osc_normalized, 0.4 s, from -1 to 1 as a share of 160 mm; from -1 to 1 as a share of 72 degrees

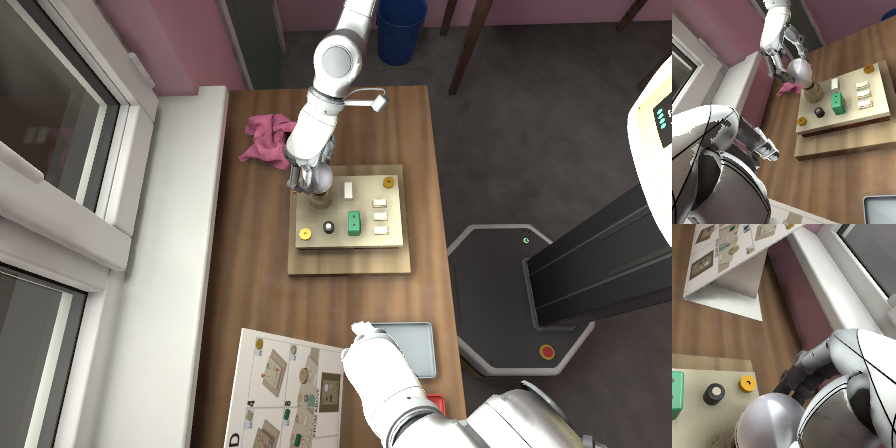R 635 -95 177, 0 0 -100, 59 80 0, 52, tips 13 16 134, 26 84 135, 7 83 135, -11 47 60. L 533 269 288, 0 0 -100, -50 86 0, 74, tips 9 10 133, 16 -112 134, 6 -47 80, -11 -43 71. Base. Camera 578 290 871, 2 -37 -93, -100 0 -3

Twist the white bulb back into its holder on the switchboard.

[0.001, 0.001, -0.015, 0.000, 0.000, 0.000, 0.30, 0.000, -0.006, -0.001, 0.000, 0.000, 0.000, 0.000, 0.000, 0.000, 0.000, 0.000, 0.000, 0.000, 0.000, 0.000, 0.000, 0.000, 0.000, -0.43, 0.000, 0.000, 0.000, 0.000, 0.000, 0.000, 0.000, 0.000, 0.000, 0.000, 0.000, 0.000, 0.000, 0.000, 0.000]
